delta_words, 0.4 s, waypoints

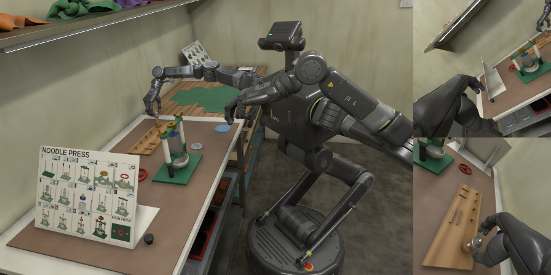R -357 626 1497, 0 100 0, -54 0 -84, 42, tips 15 18 125, 24 75 125, 6 75 125, -10 40 66, -21 39 60. L 72 351 703, -29 96 7, 93 30 -24, 66, tips 15 -6 124, 24 -87 125, 7 -88 125, -10 -41 66, -21 -39 60. Base. Camera 736, -5 48 88, 99 10 0

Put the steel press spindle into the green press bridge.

R down 19 away 1 tipaway 0 open 1t500499500i500500500m500500500r500500500l501500500 L right 0 tipaway 0 close 1t500500500i500500500m500500500r500500500l500500500 B500500500
